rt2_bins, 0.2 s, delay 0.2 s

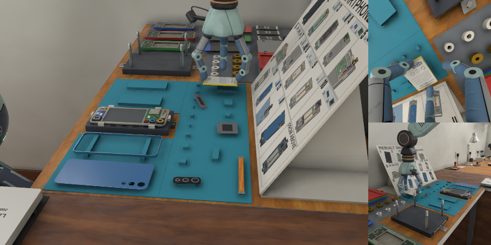R 537 153 43, 1 1 -100, 88 48 1, 70, tips 0 -45 146, 33 19 146, -39 24 147. Base. Camera 559 -768 399, -11 87 -47, 99 12 0

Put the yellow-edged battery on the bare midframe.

0 99 101 131 132 127 130 156 128 128 128 128 128 128 128 128 128 128 128 128
